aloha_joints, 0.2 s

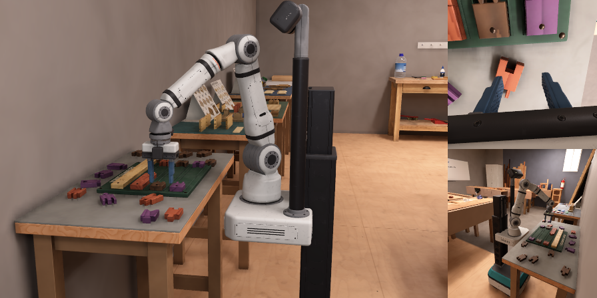R joints -43 8 119 0 53 132, 358 280 75, 0 -1 -100, -100 -4 0, 54. Torso joints 388. Base. Camera -129 1768 505, 18 -96 -21, -98 -18 0
[-0.757, 0.133, 2.079, -0.009, 0.932, 2.296, 0.49, 0.388, 0.000, 0.000, 0.000]

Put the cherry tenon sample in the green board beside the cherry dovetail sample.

[-0.913, 0.181, 2.024, 0.002, 0.938, 2.443, 0.49, 0.388, 0.000, 0.000, 0.000]
